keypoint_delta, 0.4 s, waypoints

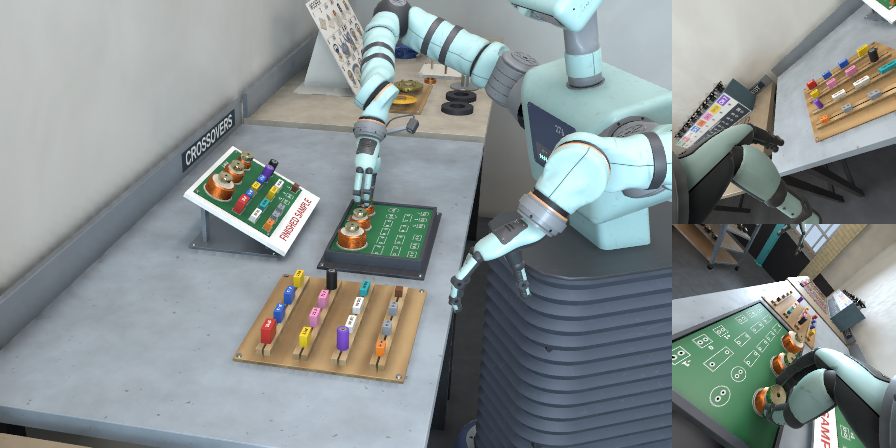R 66 633 1526, 0 100 0, -30 0 -95, 27, tips 13 19 105, 18 59 105, 3 59 106. L 209 544 976, 0 100 0, 97 0 25, 81, tips 13 10 103, 18 -89 104, 3 -90 105. Base. Camera 1538, 0 41 91, 100 -1 0

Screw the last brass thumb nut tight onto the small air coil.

R499500499494501480506501519t500502500i500493500m500490500 L500500500 B500500500
